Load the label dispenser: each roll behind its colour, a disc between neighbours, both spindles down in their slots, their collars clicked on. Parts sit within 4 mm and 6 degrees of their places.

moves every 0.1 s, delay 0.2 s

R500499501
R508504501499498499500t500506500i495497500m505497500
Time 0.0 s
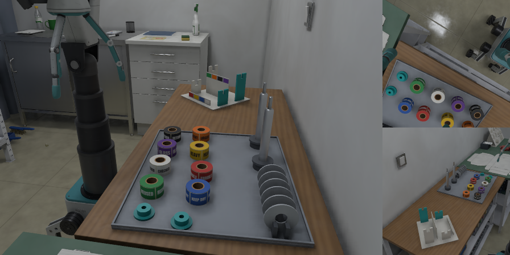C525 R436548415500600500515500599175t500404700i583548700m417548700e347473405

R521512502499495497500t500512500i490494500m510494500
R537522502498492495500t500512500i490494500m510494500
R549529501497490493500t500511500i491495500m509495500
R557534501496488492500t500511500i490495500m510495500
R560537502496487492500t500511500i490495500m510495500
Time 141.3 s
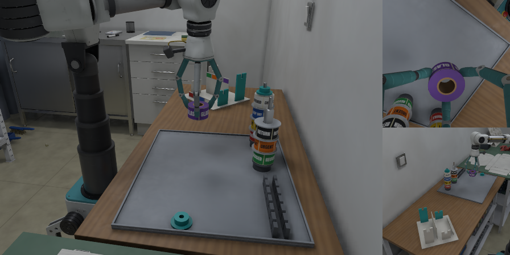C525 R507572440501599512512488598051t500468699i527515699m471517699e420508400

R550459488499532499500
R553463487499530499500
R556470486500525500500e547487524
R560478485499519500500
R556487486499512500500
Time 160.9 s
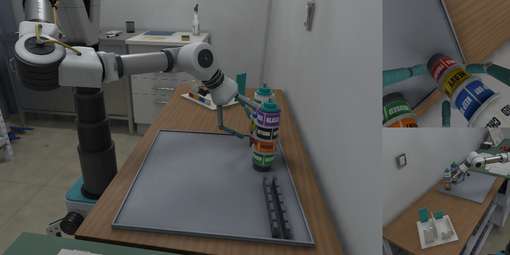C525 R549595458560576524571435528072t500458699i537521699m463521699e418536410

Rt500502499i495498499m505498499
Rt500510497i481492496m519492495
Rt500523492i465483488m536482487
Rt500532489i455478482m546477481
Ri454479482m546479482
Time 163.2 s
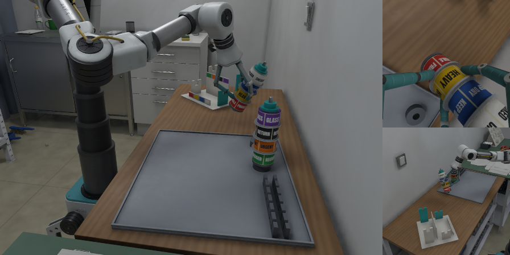C525 R542580495533588533594465500050t500474696i531515698m469514698e442537424

R479492570514511522500i451480480
R479493570514511523500m551484480
R479494570513511523500t500521494m550484481
R479495570513511522500i451479479m550485481
R478497570513511522500
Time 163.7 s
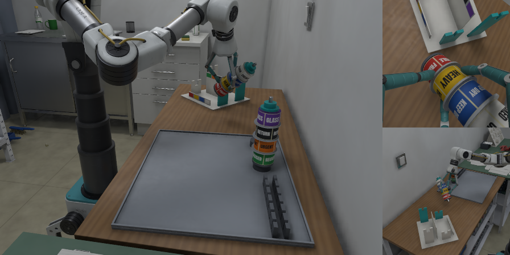C525 R532578524511588547598498481050t500474696i531516698m469515699e454541439

R478498570514511522500t500520495m551485480
R478499570514511522500
R478500570514511522500t500519495i451478479m551485481
R478502569514511522500i451479480m551485481
R479504566513511521500t500518495i451479479
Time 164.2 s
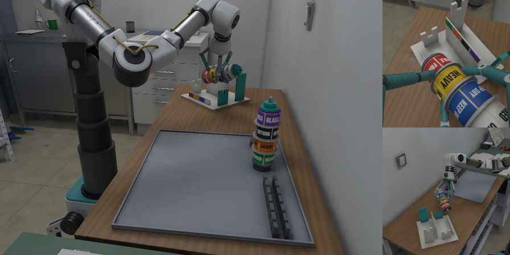C525 R523577553492578562589534469050t500475696i531516698m469516699e459548455

R482511553510509517500m552485479
R487516537507507512500i452479480m551485480
R492513520t500517496i453480481
R496507509
Rt500516496m551485481
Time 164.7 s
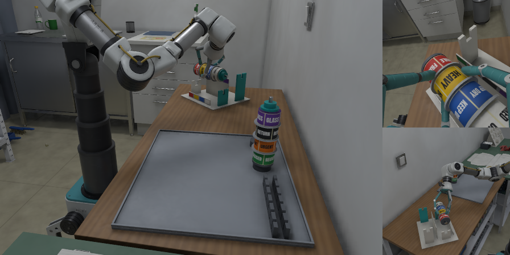C525 R514579578482563576571562466050t500476696i531517698m469517699e457556468

Rt500515496i453481481m550486481
Rt500514496i453482482
Ri454482482m549486481
Rt500513497
Ri453482481
Ri451481480
R499499501m550486481
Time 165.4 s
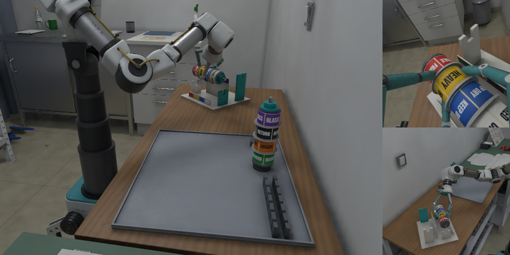C525 R514582580482561577569564466050t500476697i531517698m469517699e455558470

R499504501i452482481
R499510500499499499500t500512497i453483482
R499515500m550487481
R499516500t500511497
R499516501i452483481
R498514502499500499500
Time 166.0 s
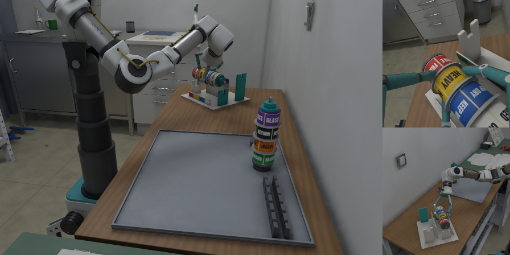C525 R514585580481562577569563466051t500476697i531517699m469518699e455558470

R499514502i451482481
R499514501m551487480
R499514500t500511498i451483481
R499514500i452483481
R499514500t500510498
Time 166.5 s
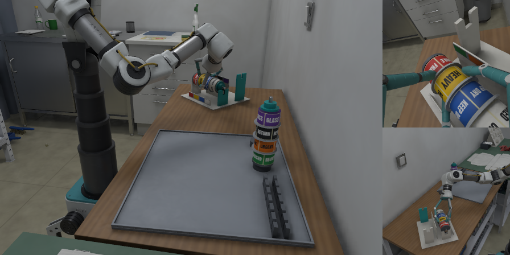C525 R514592580481562576570563466051t500476697i531517699m469518699e453560471

R499514501i452484482m550487481
R499510501t500508498i453485482m549488481
Rm549488482
Rt500507499i454485483m548489482
Rm549489482
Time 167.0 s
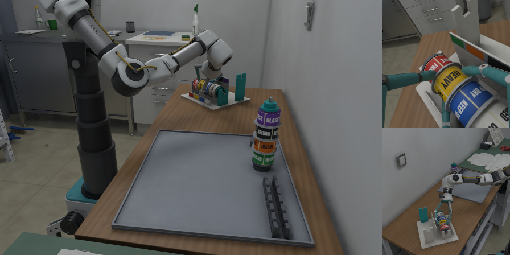C525 R514598580481562576570563466051t500475697i531517698m469518699e452561472

Rt500508498i453485482m550488481
Rt500508498i453486482m549489481
hold
Ri452486482m550488481
Rt500509499i450485481m552487480
R499501501t500509498
Rm551488480
Ri451486481m550488480
Rt500508499m550488481
hold
Rt500509498i450486480m551487480
Rt500509498i450487480m550488480
Ri450487481m550488481
Rt500508499
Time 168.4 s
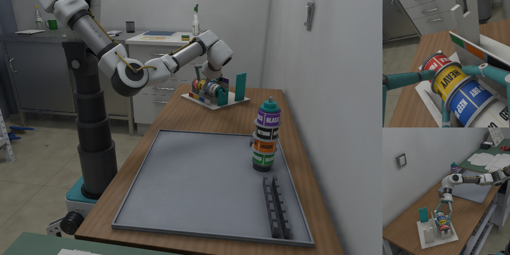C525 R514598580481562577570563466051t500475697i531517698m469517699e452561472

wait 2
Ri450487481
Rt500506499i465485488m535485488
Rt500502499i486497497m514497497
R499500501t500499500i500501500m500501500
Ri501502500m499502500
Rt500498500i501501500m499502500
Rt500498500i501501500m499502500
Rt500492501i504503500m496503500
Rt500488501i504504500m496503500
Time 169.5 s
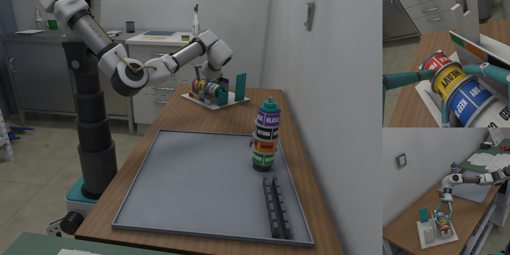C525 R513598580481562576570563466056t500473698i534518699m467518699e452561472

Rt500488502i503503501
Rt500495501i500501501m500500501
R499498501i498499501m502499501
R495491499i497499500m502499500
R491482497t500496500i501501500m498502500
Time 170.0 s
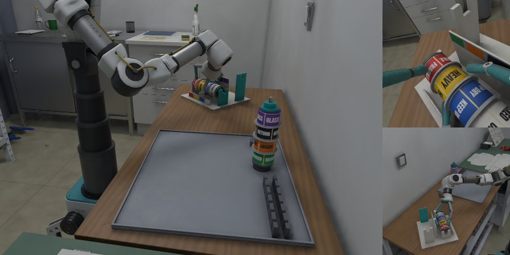C525 R514598580482562576570563466072t500459699i538522699m463521699e452561472

R488468494t500490500i507504500m492505500
R488456492t500490500i508505500m491505500e503492482
R496446493e511485485
R506440494
R514437496
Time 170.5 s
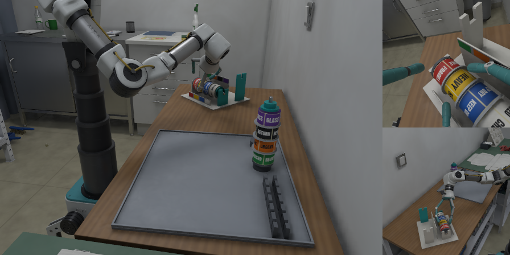C525 R511590578482562576570562465085t500451699i542524700m458524700e451561468

R518437498
R519436499
R518439498
R516447498
R512458499
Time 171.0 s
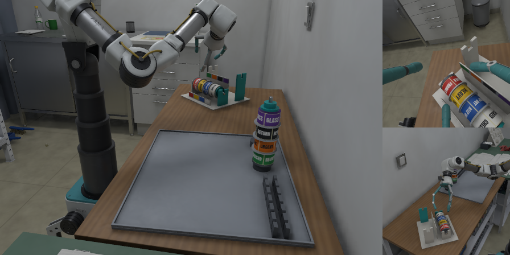C525 R516566576482562576570562465089t500449699i544526700m456525700e461551467

R507473500
hold
hold
hold
hold
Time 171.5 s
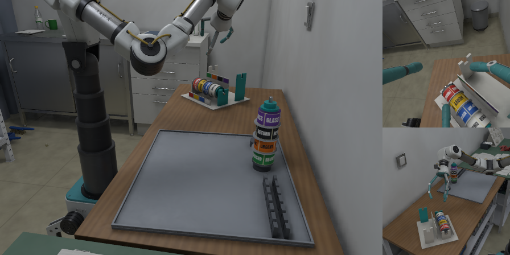C525 R521550575482562576570563465089t500449699i544526700m456525700e468543468

B500501500
B500508500
B500520500
B500535500
B501548500
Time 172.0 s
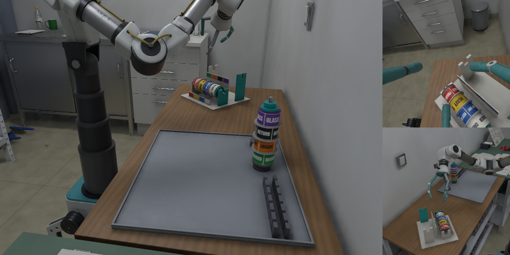C525 R521550576482562576570563466089t500449699i544526700m456525700e468543469

B501557500
B501561500
B500561501
B500556501
B500548500
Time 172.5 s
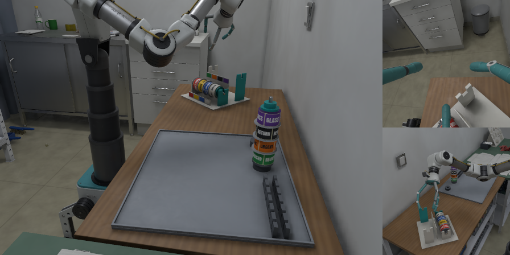C525 R525550605481563576570563466089t500449699i544526700m456526700e473542496

B501538500
B501525500
hold
hold
hold
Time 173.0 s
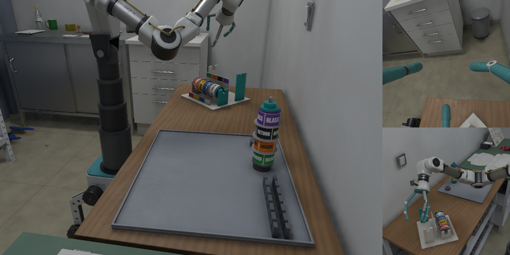C525 R529551627481563575570562465089t500449699i544526700m456526700e476543517

Re504493498 B500501500
R499499504e508482487
Re511471476
Re512463470
Re511460470
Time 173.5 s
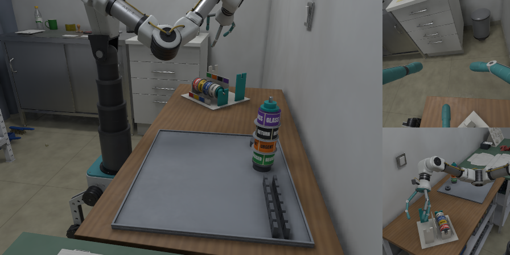C525 R529550624481562576570563466089t500449699i544526700m456526700e476541515

Re510460473
hold
hold
hold
hold
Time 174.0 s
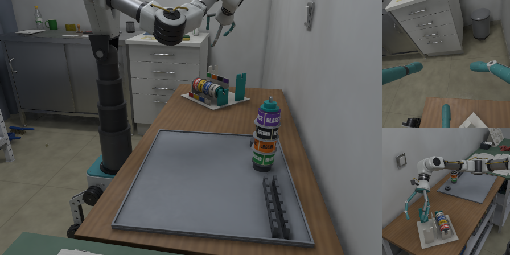C525 R529550625481562576570563466089t500449699i544526700m456526700e481526505

R499500499499499499500
R499501487495496497500t500498500i502501500m498501500
R500503472489493494500
R500505457484490491500t500498500e504473485
R500506448480487489500
R499508441477485488500
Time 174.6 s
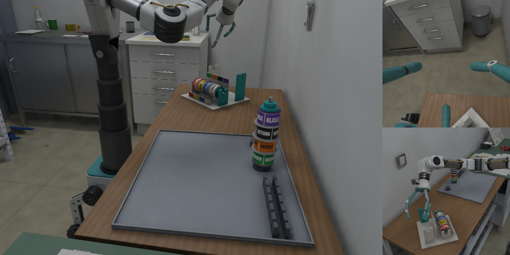C525 R529551621481566573573559465092t500447699i545526700m455526700e481524503

R498508437475483487500
R498509434474483486500
R498509433474482486500
R498510433474483486500
R498510433474483486500
